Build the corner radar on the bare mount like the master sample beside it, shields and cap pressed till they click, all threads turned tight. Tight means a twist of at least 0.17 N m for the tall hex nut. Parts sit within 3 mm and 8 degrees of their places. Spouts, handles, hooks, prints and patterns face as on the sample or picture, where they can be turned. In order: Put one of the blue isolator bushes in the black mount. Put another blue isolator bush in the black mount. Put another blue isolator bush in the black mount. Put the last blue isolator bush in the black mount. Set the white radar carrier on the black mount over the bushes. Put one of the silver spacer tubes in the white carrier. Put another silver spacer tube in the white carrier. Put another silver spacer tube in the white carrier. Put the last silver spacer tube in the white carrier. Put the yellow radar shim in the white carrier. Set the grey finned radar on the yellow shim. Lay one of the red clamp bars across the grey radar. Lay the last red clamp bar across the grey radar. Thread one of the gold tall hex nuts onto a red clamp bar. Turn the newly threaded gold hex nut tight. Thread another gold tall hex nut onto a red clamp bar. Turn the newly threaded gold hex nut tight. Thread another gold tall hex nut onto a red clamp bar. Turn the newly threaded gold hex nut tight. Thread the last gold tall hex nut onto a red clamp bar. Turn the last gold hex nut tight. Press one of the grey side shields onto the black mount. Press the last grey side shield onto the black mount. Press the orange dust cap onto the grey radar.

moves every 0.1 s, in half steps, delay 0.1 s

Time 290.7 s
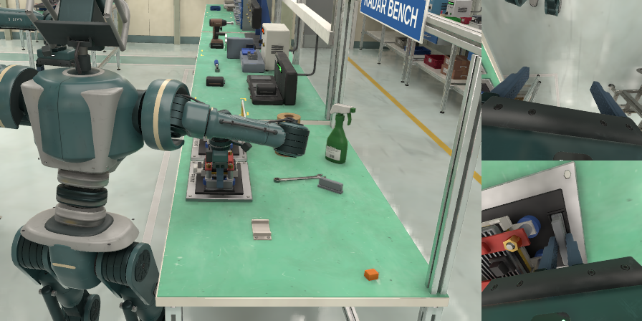C522 R488680630500600500504500400025e535617571 L357615660500600499403500523110e294555621

hold
R499496498
R499484498
R500462500
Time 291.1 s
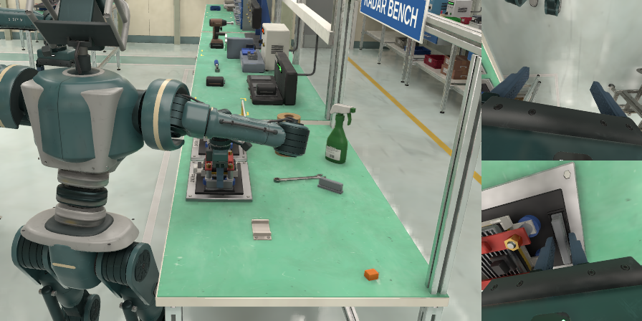C522 R488679630500600500504500400026e535616571 L357615660500600499403500523110e294555621

R500440500
R504428500500502500500
R513428501500504500500
R530446504500506500500
